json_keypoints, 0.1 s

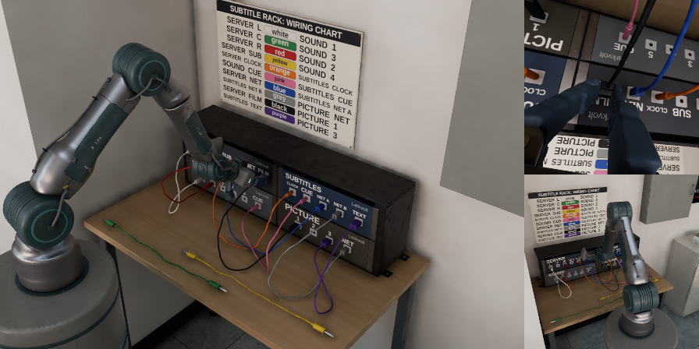R 681 -218 181, 82 -14 -55, 23 97 10, 20. Base. Camera -738 -980 1170, 76 40 -52, 46 -89 -1
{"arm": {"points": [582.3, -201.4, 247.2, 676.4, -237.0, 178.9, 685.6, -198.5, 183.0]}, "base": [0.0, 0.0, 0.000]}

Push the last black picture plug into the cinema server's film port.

{"arm": {"points": [586.6, -202.0, 246.3, 682.9, -233.2, 179.9, 689.9, -202.3, 183.3]}, "base": [0.2, -0.1, 0.000]}
